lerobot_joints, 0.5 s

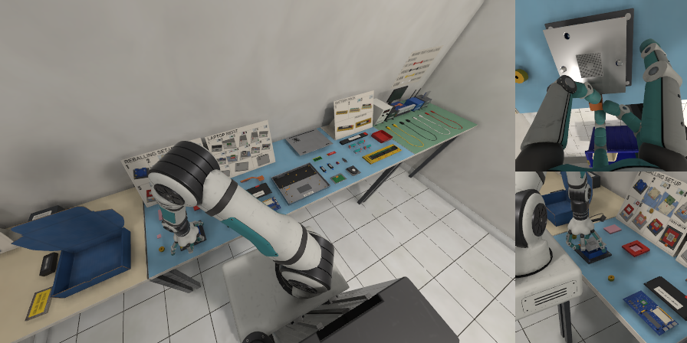R joints -46 45 113 0 20 -165, 389 346 52, 3 3 -100, -85 -52 -4, 11, tips 0 -14 132, 88 -29 146, 7 7 129, -11 12 133, -89 -29 145. Torso joints 775. Base. Camera 13 160 916, 59 -25 -77, -39 -92 0
{"j1.pos": -46.4, "j2.pos": 45.0, "j3.pos": 112.8, "j4.pos": 0.2, "j5.pos": 20.0, "j6.pos": -165.1, "grip.pos": 7, "thumb_x.pos": 0.0, "thumb_y.pos": -14.4, "thumb_z.pos": 132.2, "index_x.pos": 88.5, "index_y.pos": -29.0, "index_z.pos": 145.6, "middle_x.pos": 7.3, "middle_y.pos": 7.3, "middle_z.pos": 129.2, "ring_x.pos": -10.7, "ring_y.pos": 12.0, "ring_z.pos": 133.1, "little_x.pos": -89.3, "little_y.pos": -29.1, "little_z.pos": 145.1, "t1.pos": 774.8, "forward.pos": 0.0, "left.pos": 0.0, "turn_left.pos": 0.0}

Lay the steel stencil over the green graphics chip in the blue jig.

{"j1.pos": -46.4, "j2.pos": 46.3, "j3.pos": 112.3, "j4.pos": 0.1, "j5.pos": 19.2, "j6.pos": -165.0, "grip.pos": 0, "thumb_x.pos": -1.0, "thumb_y.pos": -2.3, "thumb_z.pos": 121.1, "index_x.pos": 89.0, "index_y.pos": -28.9, "index_z.pos": 144.9, "middle_x.pos": 4.3, "middle_y.pos": 5.2, "middle_z.pos": 126.6, "ring_x.pos": -1.7, "ring_y.pos": -1.9, "ring_z.pos": 121.2, "little_x.pos": -88.9, "little_y.pos": -29.3, "little_z.pos": 144.8, "t1.pos": 774.8, "forward.pos": 0.0, "left.pos": -0.1, "turn_left.pos": 0.0}
